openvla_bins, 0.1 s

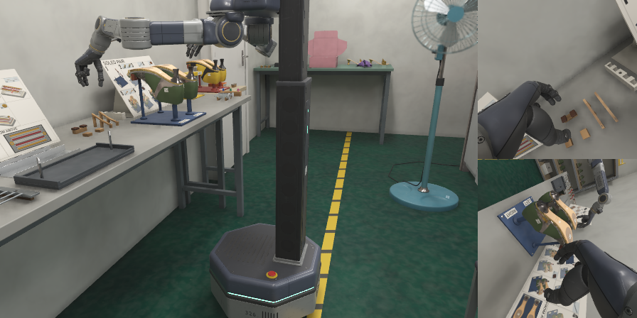R -235 -535 1837, -46 78 44, -32 31 -89, 58, tips 15 10 124, 24 84 125, 7 84 126, -10 40 66, -21 39 59. L -584 -304 1435, 2 95 32, 95 9 -31, 58, tips 15 -10 125, 24 -83 126, 6 -84 126, -10 -40 66, -22 -39 59. Base. Camera 1203, -3 -95 -32

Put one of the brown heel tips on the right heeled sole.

128 128 128 128 128 128 156 128 128 128 128 128 128 128 128 128 128 128 128 128 128 128 116 142 125 128 128 128 156 128 128 128 128 128 128 128 128 128 128 128 128 128 128 128 128 128 128
